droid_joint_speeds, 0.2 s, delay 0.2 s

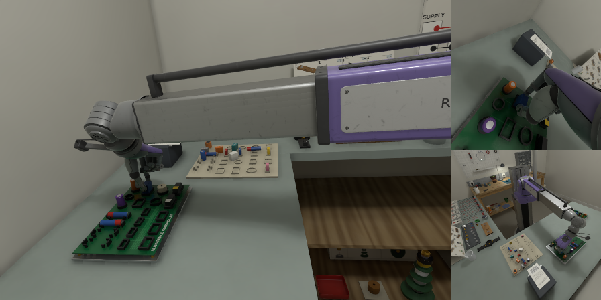R joints -3 86 274 -37 -82 84, 837 -68 46, -1 0 -100, 21 -98 0, 4, tips 15 30 122, 15 64 122, 7 32 70, -8 29 64, -17 31 56. Torso joints 649. Base. Camera 380 432 376, 37 -85 -38, -93 -36 -10

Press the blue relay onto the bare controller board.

[0.00, 0.00, -0.001, 0.00, 0.00, 0.00, 1.00, -0.002, -0.013, 0.009, -0.004, 0.015, 0.008, 0.000, 0.000, 0.000, 0.000, 0.000, 0.000, 0.000, 0.000, 0.000, -0.001, 0.000, 0.000, 0.00]
